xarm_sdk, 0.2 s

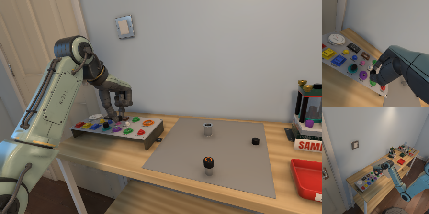R 476 206 106, 1 0 -100, 91 42 1, 6, tips 20 37 148, 22 71 151, 8 54 76, -14 52 67. Camera 244 -344 333, 57 74 -35, 76 -64 -12
arm.set_servo_cartesian([475.9, 206.0, 106.1, 179.7, 0.2, 114.7])
arm.set_gripper_position(45)
arm.move_thumb(19.6, 37.4, 148.5)
arm.move_index(21.7, 71.2, 150.6)
arm.move_middle(8.2, 54.2, 76.0)
arm.move_ring(-14.2, 52.2, 67.5)

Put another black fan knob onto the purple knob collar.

arm.set_servo_cartesian([463.0, 216.2, 96.7, 180.0, -0.1, 114.9])
arm.set_gripper_position(0)
arm.move_thumb(20.4, 47.2, 146.2)
arm.move_index(23.2, 60.1, 147.2)
arm.move_middle(8.2, 53.7, 76.2)
arm.move_ring(-14.2, 52.3, 67.5)
